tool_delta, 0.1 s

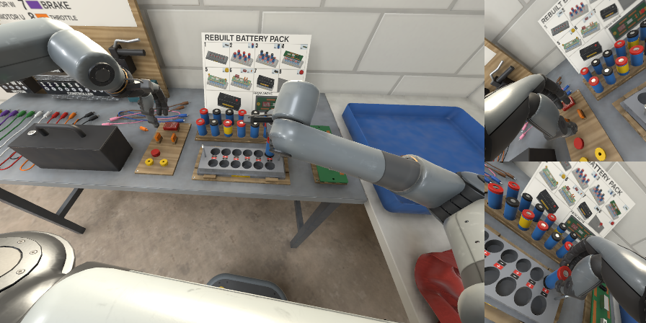R 91 389 395, 1 100 0, 6 0 100, 24, tips 17 27 123, 25 67 125, 6 67 124, -14 42 56. L -248 332 434, 0 100 0, -7 0 -100, 38, tips 17 -19 124, 26 -73 125, 6 -74 124, -13 -41 67. Base. Head 9 52. Camera 495, 0 78 62, 100 0 0

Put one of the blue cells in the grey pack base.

R501501519500500500485t502515496i499492498m500491497r500500500 L500500500500500500501t500500500i500500500m500500500r500500500 B500500500
